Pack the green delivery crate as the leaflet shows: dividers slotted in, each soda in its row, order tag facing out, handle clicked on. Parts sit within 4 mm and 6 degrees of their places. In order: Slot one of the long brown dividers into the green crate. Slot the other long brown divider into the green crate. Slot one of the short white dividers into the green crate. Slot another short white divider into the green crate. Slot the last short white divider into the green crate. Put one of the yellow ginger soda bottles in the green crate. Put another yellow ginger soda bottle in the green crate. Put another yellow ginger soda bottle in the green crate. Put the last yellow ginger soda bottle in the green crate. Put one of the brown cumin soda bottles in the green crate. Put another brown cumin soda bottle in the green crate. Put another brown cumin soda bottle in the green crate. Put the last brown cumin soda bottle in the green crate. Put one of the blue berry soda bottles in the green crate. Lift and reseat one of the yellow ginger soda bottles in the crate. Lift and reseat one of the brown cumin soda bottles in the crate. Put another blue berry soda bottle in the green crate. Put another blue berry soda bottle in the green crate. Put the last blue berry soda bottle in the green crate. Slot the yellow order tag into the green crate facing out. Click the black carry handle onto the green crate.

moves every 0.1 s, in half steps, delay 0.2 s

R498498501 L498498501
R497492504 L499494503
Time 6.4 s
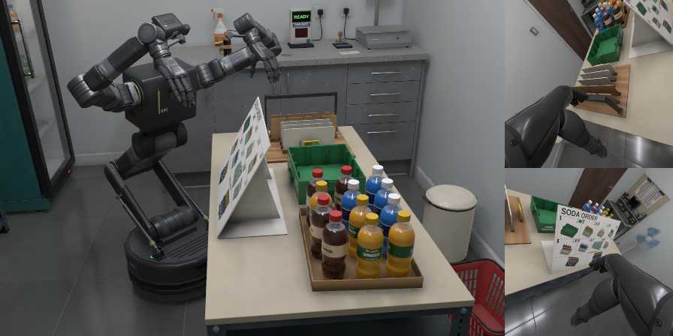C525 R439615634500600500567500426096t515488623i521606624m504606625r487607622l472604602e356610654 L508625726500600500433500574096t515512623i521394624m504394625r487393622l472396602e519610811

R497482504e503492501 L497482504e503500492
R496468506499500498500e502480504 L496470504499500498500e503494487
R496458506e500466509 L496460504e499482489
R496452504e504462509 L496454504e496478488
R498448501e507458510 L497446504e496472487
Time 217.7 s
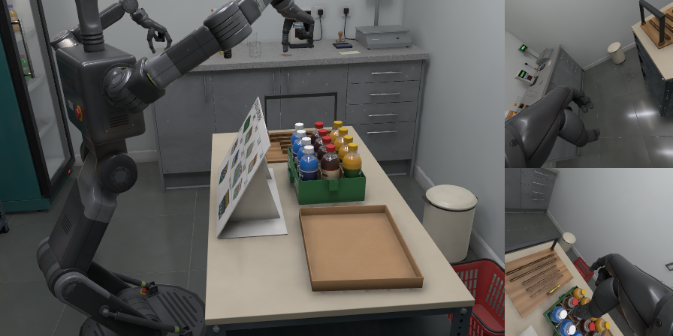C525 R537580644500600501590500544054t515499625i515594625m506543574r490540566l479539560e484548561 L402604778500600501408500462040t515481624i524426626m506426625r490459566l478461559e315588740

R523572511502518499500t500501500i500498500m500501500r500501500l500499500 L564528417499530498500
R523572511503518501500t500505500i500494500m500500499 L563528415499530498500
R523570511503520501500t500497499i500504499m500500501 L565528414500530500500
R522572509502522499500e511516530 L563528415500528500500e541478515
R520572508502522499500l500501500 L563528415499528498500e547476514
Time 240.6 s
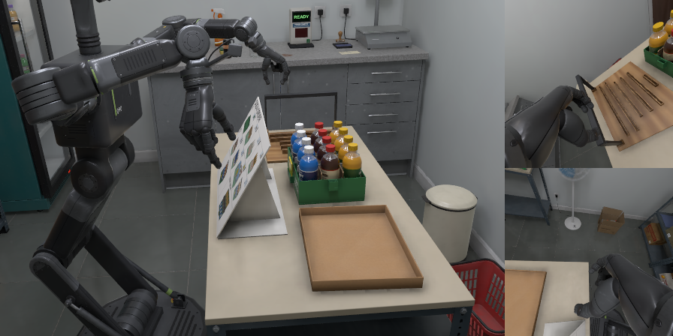C525 R481599486540589521466536413047t515504625i515589625m506544574r490540566l479539560e396564480 L520622704500600500400500494039t515480624i524426626m506426625r490459566l478461559e425577739

L526502507500448500500t500502500i500499500r500500501
L529502508502446499500m500499501r500500501l500500501
L529502508502446499500i500499500
L529502508502446499500
L529502508500446500500e552492461
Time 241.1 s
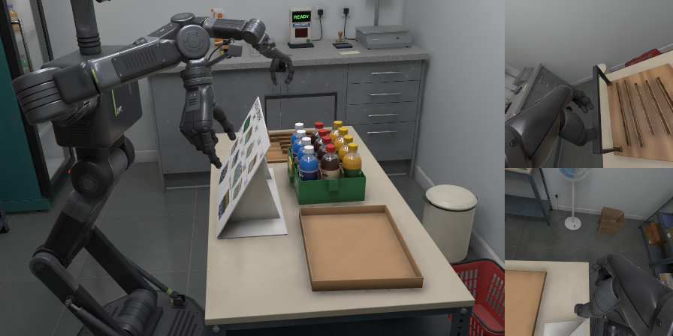C525 R481599486540589521466536413047t515504625i515589625m506544574r490540566l479539560e396564480 L527624706500600500412500452036t515478624i524428625m506427625r490460566l479461560e434574734

L527502509500446500500e554492455
L527504509500446500500
L522502509502446499500
L517500507502446499500
L513500505500446500500
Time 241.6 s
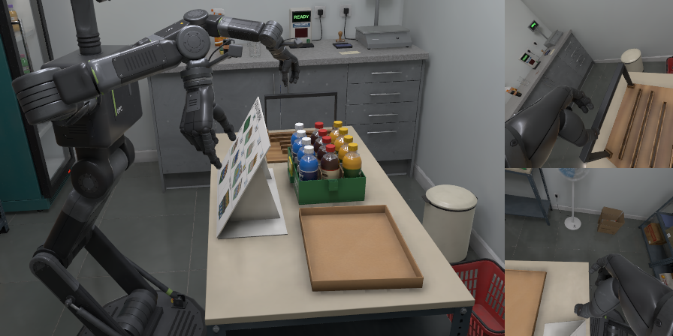C525 R481599486540589521466536413047t515504625i515589625m506544574r490540566l479539560e396564480 L535625709500600500446500416036t515479624i524428625m506427625r490460566l479461560e448571723

L513502505500448500500
L521508507500452500500
L529516510500458500500
L530524512502468499500
L527528509502478499500
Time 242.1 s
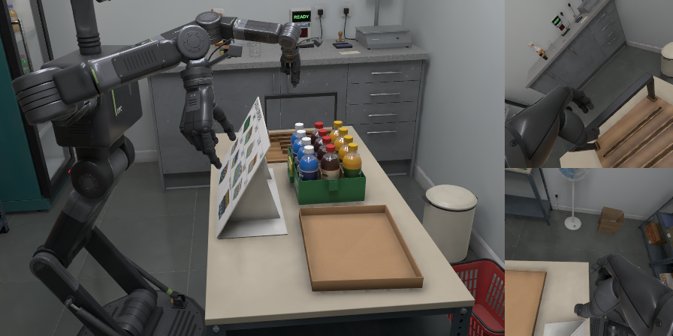C525 R481599486540589521466536413047t515504625i515589625m506544574r490540566l479539560e396564480 L540627710500600499491499400036t515479624i524428625m506427625r490460566l479461560e460572709

L514518506
L502506504500496500500
hold
hold
hold
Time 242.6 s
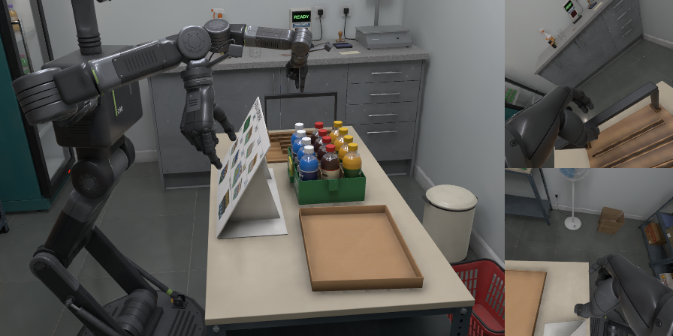C525 R481599486540589521466536413047t515504625i515589625m506544574r490540566l479539560e396564480 L545632712500600500505500400036t515479624i524428625m506427625r490460566l479461560e468577699

hold
L498520496500502500500t500495500i500505500m500505500
L497540495e500512500
L496536497i500505500m500505500
L498516501t500497500i500505500m500506500
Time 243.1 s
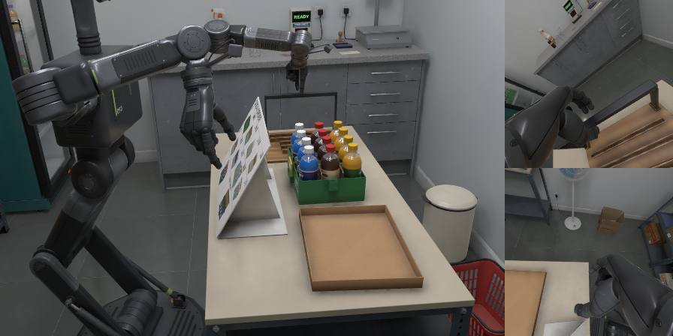C525 R481599486540589521466536413047t515504625i515589625m506544574r490540566l479539560e396564480 L545635711500600500505500400031t515476624i524430625m506430626r490460566l479461560e468578699

L498504501t500497500i500505500m500505500
Lt500497500i500505500m500506500
Lt500496500i500505500m500506500
Lt500496500i500505500m500506500
Lt500501500i500506500m500500499
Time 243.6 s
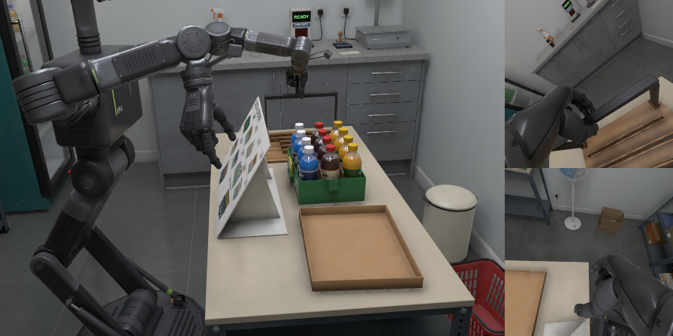C525 R481599486540589521466536413047t515504625i515589625m506544574r490540566l479539560e396564480 L545639711500600500505500400019t515472624i524438626m506438626r490460566l479461560e468580698

Lt500491498i499504499m500504498r500500499l500500499
Lt501481494i498507497m499508496r500500497l501500497
Lt502473491i498510496m499512495
Lt503475491i498511495r500500497l501499497
Li498512495m500513494r500500497
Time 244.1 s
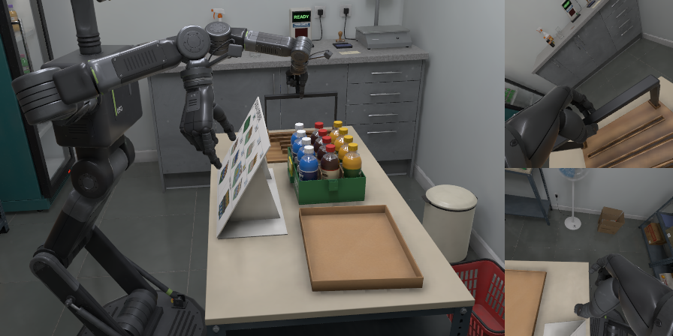C525 R481599486540589521466536413047t515504625i515589625m506544574r490540566l479539560e396564480 L545639711500600500505500400015t515471624i524441626m506441625r490460564l479461558e468580698

Ll500500498
L496498500r500500497l500500498
hold
Lr500499497l500499498
hold
hold
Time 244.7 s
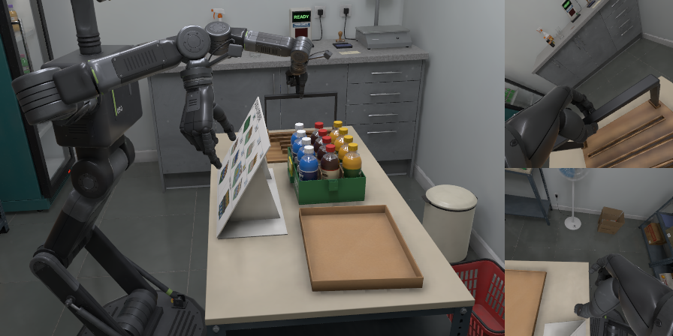C525 R481599486540589521466536413047t515504625i515589625m506544574r490540566l479539560e396564480 L545639711500600500505500400014t516470624i524441625m507441625r490460559l479460554e468580699

L498490501r500499498l500499498
L499480503499500498500
L498468501
L497456499r500499499
L498428492
L500406482502504499500
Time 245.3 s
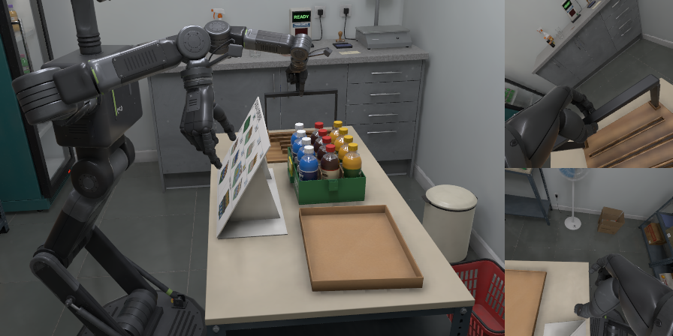C525 R481599486540589521466536413047t515504625i515589625m506544574r490540566l479539560e396564480 L545635711500600500505500400014t516470624i524441625m507441625r490458556l478458551e468578699

L499412471502518499500e491454496
L498430465500532500500e484456508
L499430458500538500500
L500422451500538500500
L502420445500538500500
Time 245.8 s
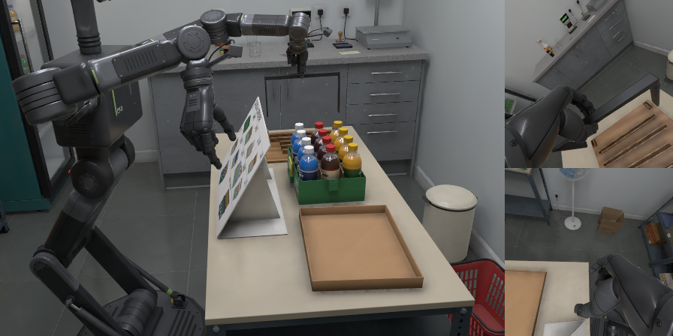C525 R481599485540589521466536413047t515504625i515589625m506544574r490540566l479539560e396564480 L545616706501600500492500400014t516470624i524441625m507441625r490457556l478458551e465568699

L502420441500540500500
L502428432500538500500
L502440423500536500500e495468476
L502464414500538500500e499476476
L502484410499538498500e502488481
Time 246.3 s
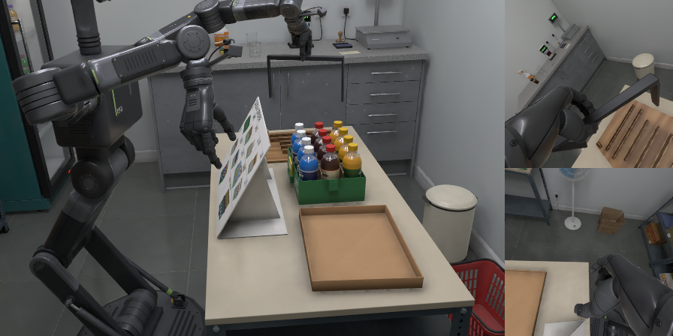C525 R481599486540589521466536413047t515504625i515589625m506544574r490540566l479539560e396564480 L546596691501600501458501409014t516470624i524441625m507441625r490457556l478458551e462559698

L504496400497538499500e509496473
L505498393498538501500e513498462
L505500388500538500500e513500458
L503498389499538498500e514498455
L503496389499540498500e514500451
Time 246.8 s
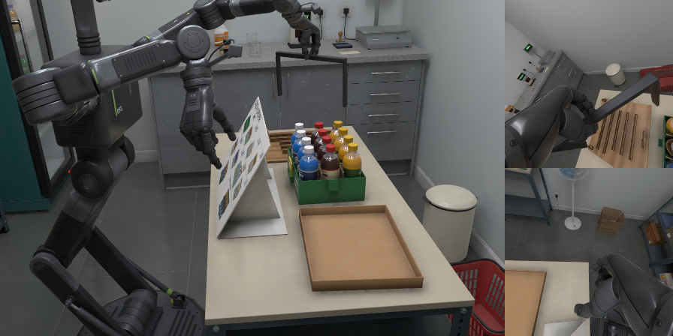C525 R481599486540589521466536413047t515504625i515589625m506544574r490540566l479539560e396564480 L548591664501600500429500430014t516470624i524441625m507441625r490457556l478458551e464555690

L504496391500540500500e513502445
L504498391500538500500e514506439
L506498390499538498500e513506436
L506498390499538498500
L504498395499536498500
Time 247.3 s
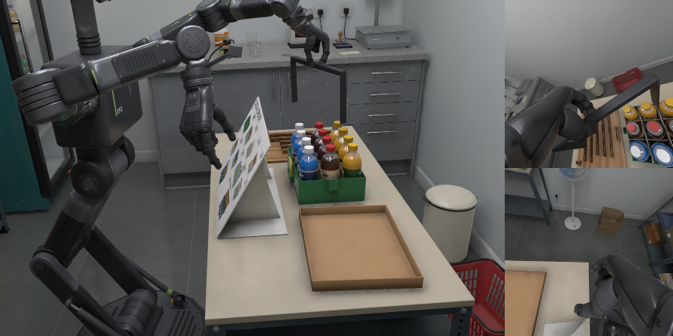C525 R481599485540589521466536413047t515504625i515589625m506544574r490540566l479539560e396564480 L550591634501600500409501459014t516470624i524441625m507441625r490457556l478458551e467556676

L501500408499536498500
L501510426499534498500
L503542447498522501500
L501578466498508501500e513534485
L499596485i498511496m498513494e513536505
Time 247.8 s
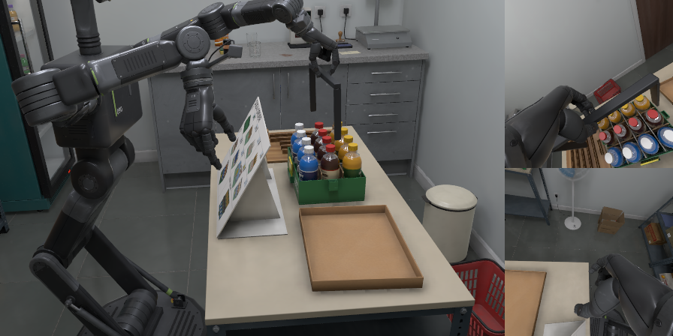C525 R481599485540589521466536413047t515504625i515589625m506544574r490540566l479539560e396564480 L552592607502600500400502492014t516470624i524441625m507441625r490457556l478458551e470559660

L499592498e512536514
L497576504e509532513
L496554502
L496526502
L497508504
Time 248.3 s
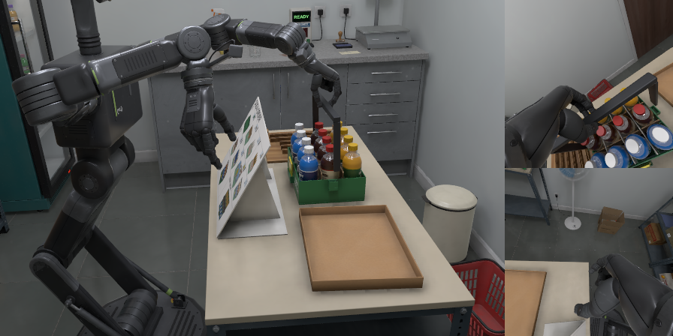C525 R481599485540589521466536413047t515504625i515589625m506544574r490540566l479539560e396564480 L553615602501600500400501495014t516470624i524440625m506441625r490457556l478458551e473568661

hold
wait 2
L497498504
L498498505501502502500
L501500506504506504500
L503502505505508506500
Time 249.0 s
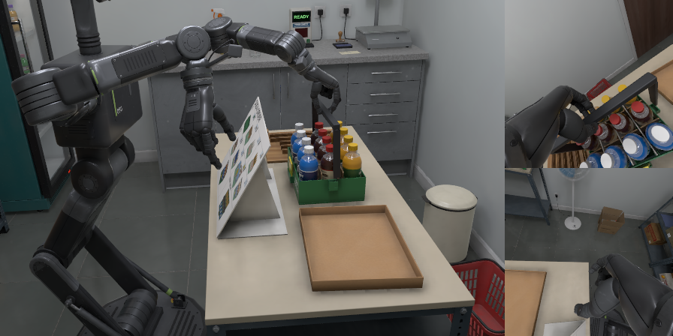C525 R481599485540589521466536413047t515504625i515589625m506544574r490540566l479539560e396564480 L552619602501600500400501495014t516470624i524440625m506441625r490457556l478458551e474570661

L499504503
L497506504t501476491
L497508504
L497508504
L496508502
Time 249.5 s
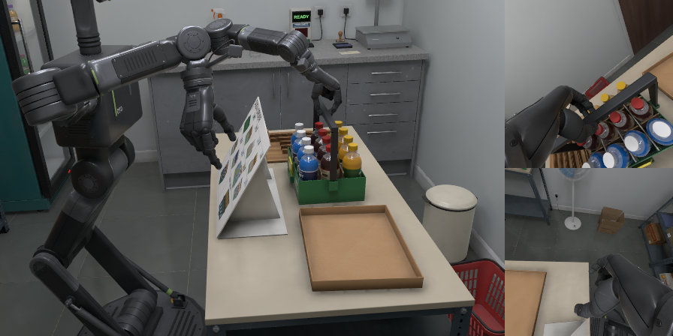C525 R481599485540589521466536413047t515504625i515589625m506544574r490540566l479539560e396564480 L553620603498600502400498499014t516470624i524440625m506441625r490457556l478458551e474571660

L499510503
L499510503
L498508501
L496506502
hold
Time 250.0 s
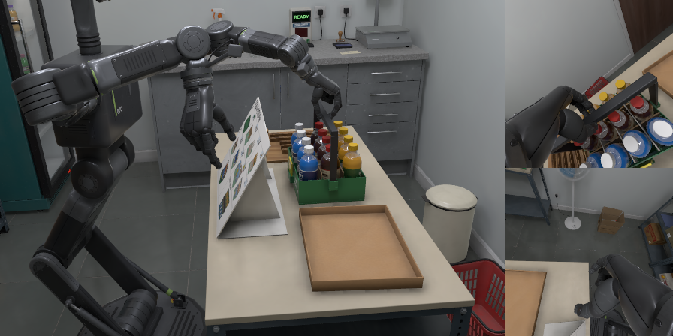C525 R481599485540589521466536413047t515504625i515589625m506544574r490540566l479539560e396564480 L553624603498600502400498499014t515470624i524440625m506441625r490457556l478458551e474573660

hold
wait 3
L498498505
hold
hold
hold
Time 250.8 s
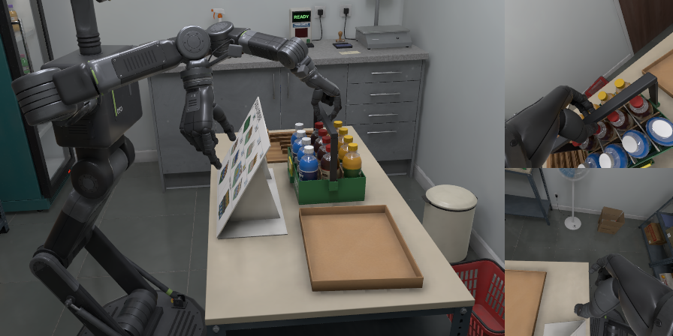C525 R481599485540589521466536413047t515504625i515589625m506544574r490540566l479539560e396564480 L553625603498600502400498499014t515470624i524440625m506441625r490457556l478458551e474574660

L499502503t501474491i498512496m500514494
L499510503t501473490i498513495m500514493
L496516502t501472489
L496520502
L496526502
L496532502
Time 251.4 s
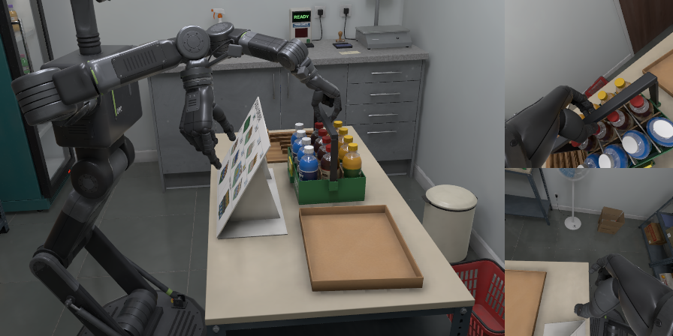C525 R481599485540589521466536413047t515504625i515589625m506544574r490540566l479539560e396564480 L553626603498600502400498499014t516470624i524441625m507441625r490457556l478458551e475574660

Lt503472490i497514495
hold
L498518501
L498504501
L498494501
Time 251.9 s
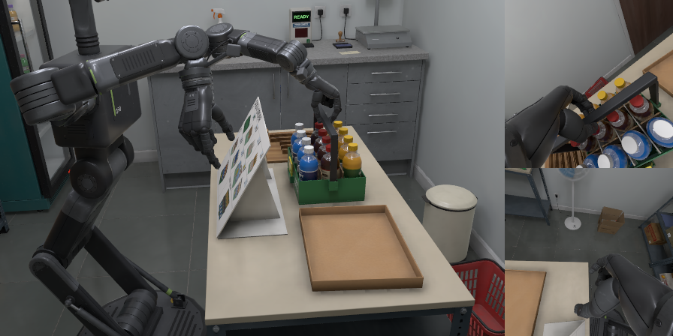C525 R481599485540589521466536413047t515504625i515589625m506544574r490540566l479539560e396564480 L553626603499600502400499499014t516470624i523441625m507441625r490457556l478458551e475575660

L496488502e496486497
L496486502
hold
hold
hold
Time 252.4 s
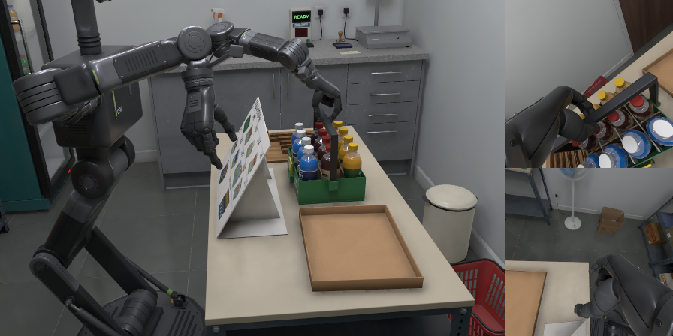C525 R482599485540589521466536413047t515504625i515589625m506544574r490540566l479539560e396564480 L553626603497600502400497499014t516470624i523441625m507441625r490457556l478458551e474574660

L496494502t501478492i498511496m498511495
L496496502t500492498i499504499m499504499
Lt500501500i500499500m501500500
L497490504t500501500i500499500m501499500
L497472504t500501499i500498499m500498499
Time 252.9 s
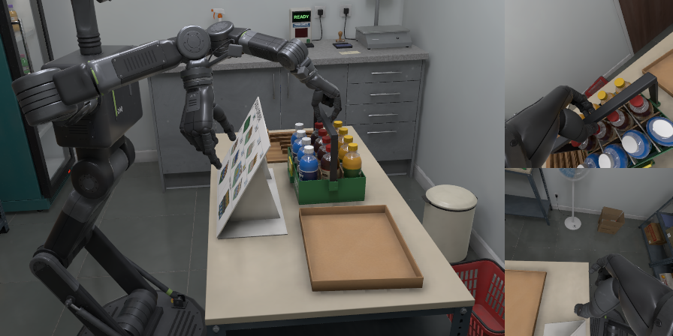C525 R481599485540589521466536413047t515504625i515589625m506544574r490540566l479539560e396564480 L553626603498600502400498499016t516471625i523440626m507440626r490457556l478458551e474573660

L497452504t500502500i500498500m500498499
L494432510t500505500i500494500m500493500r500501501l500501501
L485420519t500509500i500489500m500489500r500503503
L470422539t500513500i500486500m499485500r500502506l501502505
L457436557t500515500i500484500m499484500l501501504e486454570
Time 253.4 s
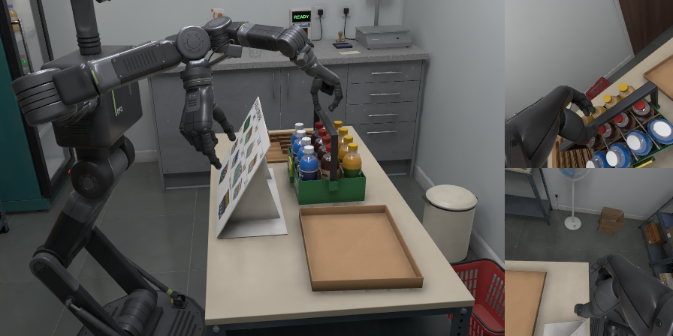C525 R481599485540589521466536413047t515504625i515589625m506544574r490540566l479539560e396564480 L552614604498600502400498499026t516475625i523434626m508434626r490458557l478459551e473570660

L455448563t500513500i500486500m499486500r500500503l501502504e481460574
L457458557t500507500r500500502l500500504e481470565
L464468545r500500502
L474474533r500500502l500500502
L485488519r500500502
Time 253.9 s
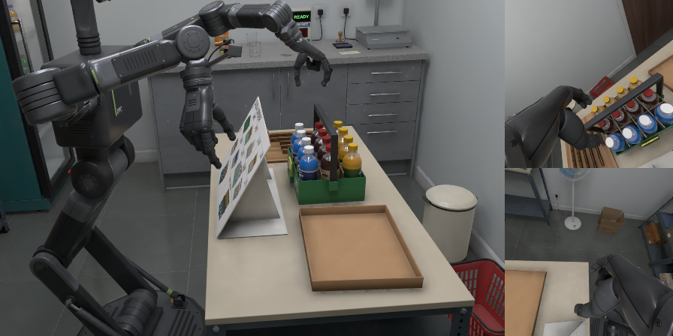C525 R481599486540589521466536413047t515504625i515589625m506544574r490540566l479539560e396564480 L542600617499600502400499499064t515493625i523414626m506414625r490460563l479461558e469559677

Lr500500502
hold
hold
hold
hold
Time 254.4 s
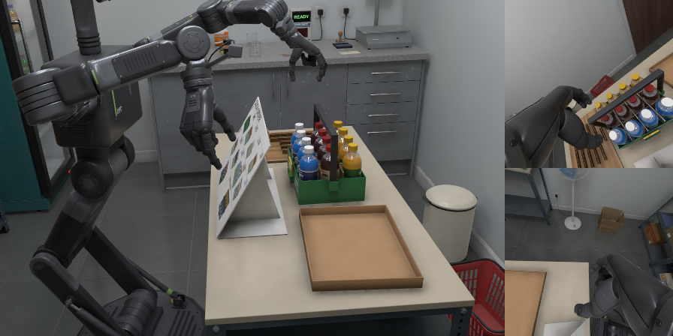C525 R481599485540589521466536413047t515504625i515589625m506544574r490540566l479539560e396564480 L540597620498600502400498499065t515493625i523413626m506413625r490460566l478461559e467557682

hold
hold
hold
hold
hold
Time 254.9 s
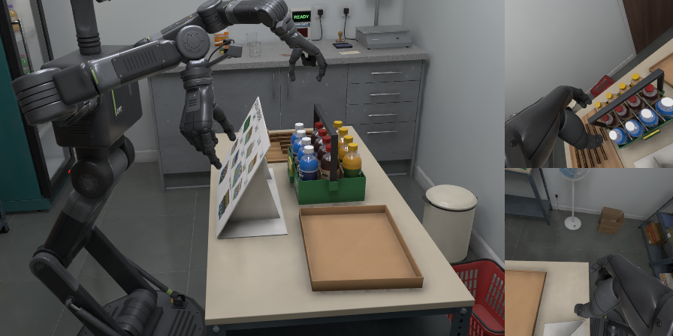C525 R481599485540589521466536413047t515504625i515589625m506544574r490540566l479539560e396564480 L540597620498600502400498499065t515493625i523413626m506413625r490460566l478461559e467557682

hold
hold
hold
hold
hold
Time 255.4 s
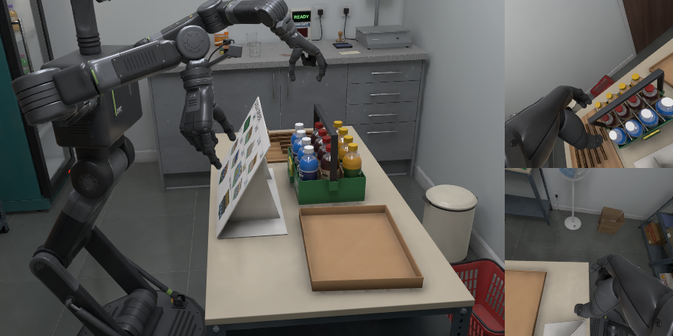C525 R481599485540589521466536413047t515504625i515589625m506544574r490540566l479539560e396564480 L540597620498600502400498499065t515493625i523413626m506413625r490460566l478461559e467557682

done
